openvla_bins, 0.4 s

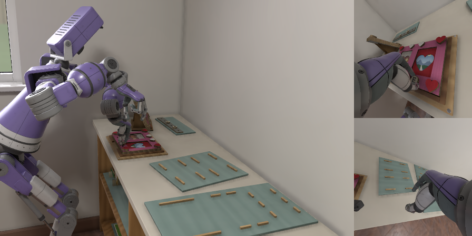R -169 -4 1412, -4 96 29, 99 7 -10, 27, tips 15 18 125, 15 76 126, 6 43 74, -10 40 66. L -258 113 1698, -11 94 32, -43 24 -87, 11, tips 15 -28 125, 15 -64 126, 7 -44 71, -10 -40 63. Base. Camera 661, 4 -96 -29

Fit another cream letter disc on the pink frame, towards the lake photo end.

128 128 128 128 128 128 73 128 128 128 128 128 128 128 128 128 128 128 128 128 131 129 127 128 129 0 128 128 128 128 128 128 128 128 128 128 128 128 128 128 128
